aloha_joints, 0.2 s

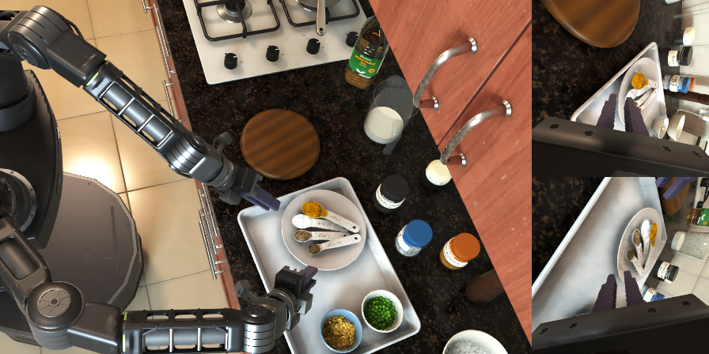R joints -117 -61 -109 60 -35 56 4, 699 -424 64, 59 46 -66, 20 72 67, 16. L joints -55 62 -20 73 142 -23 133, 648 -244 63, 67 -24 -70, 58 -42 70, 17. Torso joints 557. Camera 435 -718 1242, 16 41 -90, 98 -19 9
[-0.953, 1.084, -0.349, 1.268, 2.474, -0.397, 2.319, 0.15, -2.044, -1.060, -1.908, 1.041, -0.617, 0.977, 0.074, 0.15, 0.557]

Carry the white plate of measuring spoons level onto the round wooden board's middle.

[-0.932, 1.113, -0.338, 1.230, 2.475, -0.401, 2.309, 0.15, -2.071, -1.080, -1.919, 1.016, -0.626, 0.973, 0.073, 0.15, 0.557]
